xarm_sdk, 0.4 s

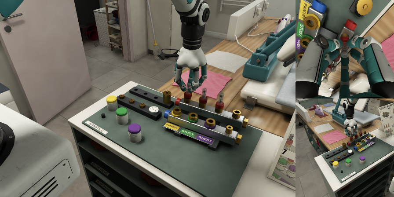R 688 -70 126, 0 0 -100, 91 -43 0, 25, tips 0 -21 147, 20 -6 146, 12 17 146, -12 17 146, -20 -6 147. Base. Camera 40 -318 538, 69 46 -56, 53 -85 -3
arm.set_servo_cartesian([688.2, -69.7, 125.5, 179.9, 0.1, 64.8])
arm.set_gripper_position(135)
arm.move_thumb(0.0, -20.5, 146.8)
arm.move_index(19.5, -6.4, 146.4)
arm.move_middle(12.1, 16.8, 146.4)
arm.move_ring(-12.0, 16.8, 146.4)
arm.move_little(-19.6, -6.4, 146.5)
base.move(0.0, 0.0, 0.0)

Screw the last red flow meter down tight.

arm.set_servo_cartesian([688.5, -69.4, 125.6, 179.9, 0.1, 114.7])
arm.set_gripper_position(136)
arm.move_thumb(0.0, -20.9, 146.0)
arm.move_index(20.0, -5.7, 146.5)
arm.move_middle(12.0, 16.7, 146.4)
arm.move_ring(-12.1, 16.8, 146.3)
arm.move_little(-19.4, -6.1, 145.9)
base.move(-0.1, 0.1, 0.0)
